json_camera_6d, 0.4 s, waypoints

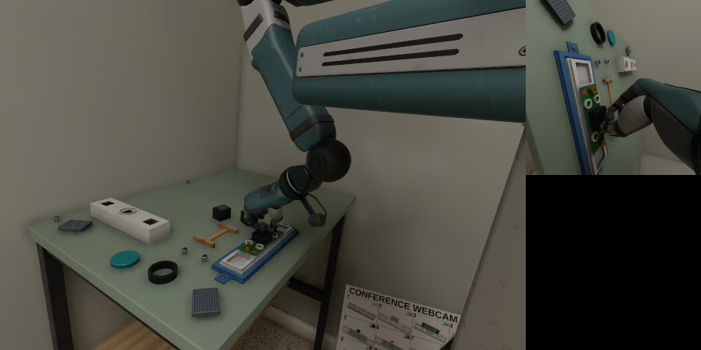R -2 117 610, 0 70 72, -99 -11 11, 10, tips 15 28 125, 16 63 125, 7 44 74. Base. Camera 1133, 8 -96 -26
{"arm": {"position": [-0.002, 0.117, 0.610], "rotation": [-0.157, 0.706, -0.690, -0.988, -0.114, 0.108], "gripper": 0.010, "thumb": [0.015, 0.028, 0.125], "index": [0.016, 0.063, 0.125], "middle": [0.007, 0.044, 0.074]}, "base": [0.000, 0.000, 0.000]}

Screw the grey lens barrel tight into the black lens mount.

{"arm": {"position": [-0.002, 0.117, 0.613], "rotation": [-0.626, 0.258, -0.736, -0.779, -0.229, 0.583], "gripper": 0.000, "thumb": [0.016, 0.036, 0.123], "index": [0.016, 0.059, 0.124], "middle": [0.007, 0.044, 0.071]}, "base": [0.000, 0.000, 0.000]}
